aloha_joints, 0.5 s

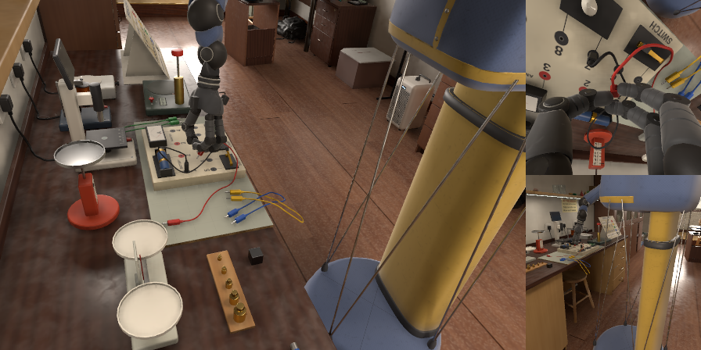R joints 82 45 -121 112 -40 -20 23, 643 -183 841, 16 23 -96, -57 82 10, 0, tips 0 -12 158, 15 15 162, -15 -2 157. Torso joints 890. Base. Camera 735 728 1431, -24 -77 -59, -97 24 9
[1.429, 0.782, -2.119, 1.949, -0.697, -0.349, 0.407, 0.00, 0.000, -0.012, 0.158, 0.015, 0.015, 0.162, -0.015, -0.002, 0.157, 0.890, 0.000, 0.000, 0.000]

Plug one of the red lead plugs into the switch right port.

[1.478, 0.452, -2.126, 1.717, -1.254, -0.079, 0.760, 0.00, 0.000, 0.002, 0.148, 0.015, -0.002, 0.152, -0.015, -0.010, 0.152, 0.890, 0.000, 0.000, -0.003]
